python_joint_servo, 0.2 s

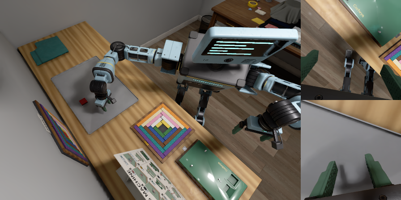R joints 110 92 -75 99 91 -93 -81, 404 -575 63, -1 1 -100, 100 -4 -1, 50. L joints 156 37 -92 95 -61 105 -118, 478 182 295, 0 0 -100, 0 -100 0, 110. Torso joints 322. Base. Camera 825 -191 948, -52 -12 -85, -26 96 3
right.servo_j([1.922, 1.604, -1.312, 1.729, 1.594, -1.617, -1.408])
right.gripper.move(0.050)
left.servo_j([2.725, 0.644, -1.610, 1.662, -1.068, 1.829, -2.066])
left.gripper.move(0.110)
torso.move(0.322)
base.move(0.000, 0.000, 0.000)

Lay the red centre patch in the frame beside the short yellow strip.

right.servo_j([1.899, 1.608, -1.292, 1.563, 1.579, -1.613, -1.425])
